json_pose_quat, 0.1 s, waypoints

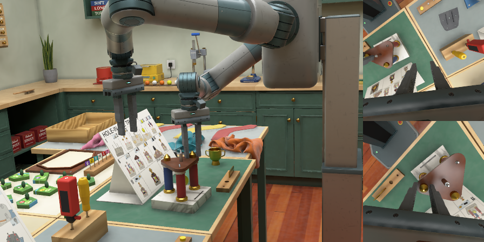R 389 72 167, 0 0 -100, 79 61 0, 34. L 521 302 310, 0 0 -100, 38 92 0, 39. Base. Camera -126 1547 642, 34 -91 -22, -94 -34 -6
{"right": {"position": [0.389, 0.072, 0.167], "rotation": [0.001, 0.441, 0.897, -0.001], "gripper": 0.034}, "left": {"position": [0.521, 0.302, 0.310], "rotation": [0.000, -0.196, -0.981, 0.001], "gripper": 0.039}, "base": [0.000, 0.000, 0.000]}

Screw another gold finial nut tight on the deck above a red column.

{"right": {"position": [0.389, 0.073, 0.168], "rotation": [0.002, 0.066, 0.998, -0.001]}, "left": {"position": [0.521, 0.301, 0.311]}}
